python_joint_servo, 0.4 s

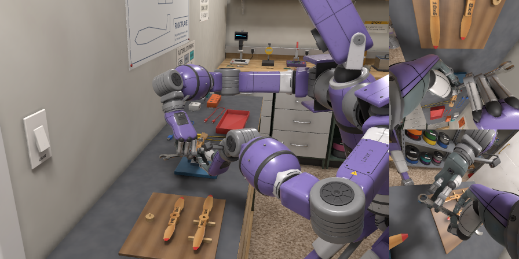R joints 113 25 -77 73 110 -86 -64, 535 -41 140, 5 -11 -99, -38 92 -12, 2, tips 18 34 107, 19 57 108, 7 45 65, -10 42 58. L joints 90 43 -73 120 -110 45 9, 487 -58 141, 39 -92 0, 7 3 100, 0, tips 14 -39 124, 24 -52 125, 6 -55 125, -10 -38 58. Torso joints 418. Base. Camera 623 916 583, -11 -93 -35, -99 12 1
right.servo_j([1.968, 0.435, -1.351, 1.268, 1.922, -1.496, -1.125])
right.gripper.move(0.002)
right.move_thumb(0.018, 0.034, 0.107)
right.move_index(0.019, 0.057, 0.108)
right.move_middle(0.007, 0.045, 0.065)
right.move_ring(-0.010, 0.042, 0.058)
left.servo_j([1.573, 0.744, -1.267, 2.087, -1.925, 0.789, 0.149])
left.gripper.move(0.000)
left.move_thumb(0.014, -0.039, 0.124)
left.move_index(0.024, -0.052, 0.125)
left.move_middle(0.006, -0.055, 0.125)
left.move_ring(-0.010, -0.038, 0.058)
torso.move(0.418)
base.move(0.000, 0.000, 0.000)

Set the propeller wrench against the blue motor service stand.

right.servo_j([1.969, 0.434, -1.351, 1.268, 1.923, -1.497, -1.124])
right.gripper.move(0.004)
right.move_thumb(0.018, 0.032, 0.107)
right.move_index(0.019, 0.058, 0.108)
left.move_thumb(0.018, -0.064, 0.113)
left.move_index(0.021, -0.042, 0.120)
left.move_middle(0.005, -0.042, 0.118)
